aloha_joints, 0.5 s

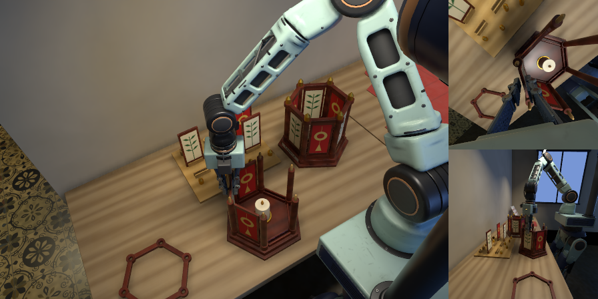R joints 6 38 50 119 -44 43 -79, 379 235 198, 1 0 -100, -50 -87 0, 16. Torso joints 431. Base. Camera -135 446 984, 61 -25 -75, -48 -87 -10
[0.110, 0.660, 0.867, 2.074, -0.763, 0.753, -1.370, 0.11, 0.431, 0.000, 0.000, 0.000]

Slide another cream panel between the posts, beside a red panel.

[0.181, 0.601, 0.941, 1.977, -0.634, 0.883, -1.432, 0.23, 0.431, 0.000, 0.000, 0.000]
